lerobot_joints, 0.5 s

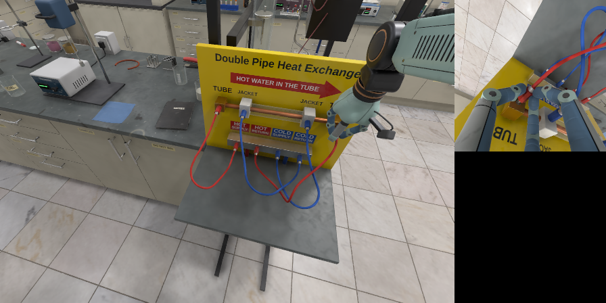R joints -5 10 93 -1 58 -88, 511 38 1159, 20 1 -98, -6 100 0, 9, tips 0 -16 147, 8 8 143, -4 10 142. Torso joints 294. Base. Head 14 49. Camera 45 229 1544, 64 16 -75, 25 -97 0
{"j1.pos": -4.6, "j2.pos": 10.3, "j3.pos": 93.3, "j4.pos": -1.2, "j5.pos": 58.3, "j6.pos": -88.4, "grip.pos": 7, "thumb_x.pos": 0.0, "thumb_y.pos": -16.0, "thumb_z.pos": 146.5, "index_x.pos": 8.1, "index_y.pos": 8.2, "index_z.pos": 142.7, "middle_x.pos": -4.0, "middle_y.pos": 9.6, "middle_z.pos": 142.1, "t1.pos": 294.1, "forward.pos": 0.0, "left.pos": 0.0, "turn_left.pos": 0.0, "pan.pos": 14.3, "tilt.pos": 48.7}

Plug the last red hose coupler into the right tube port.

{"j1.pos": -4.6, "j2.pos": 12.0, "j3.pos": 90.9, "j4.pos": -1.2, "j5.pos": 58.8, "j6.pos": -88.6, "grip.pos": 25, "thumb_x.pos": 0.0, "thumb_y.pos": 21.3, "thumb_z.pos": 118.9, "index_x.pos": -24.3, "index_y.pos": -14.1, "index_z.pos": 109.0, "middle_x.pos": 25.4, "middle_y.pos": -14.4, "middle_z.pos": 108.9, "t1.pos": 294.2, "forward.pos": 0.1, "left.pos": -0.1, "turn_left.pos": 0.0, "pan.pos": 14.3, "tilt.pos": 48.7}
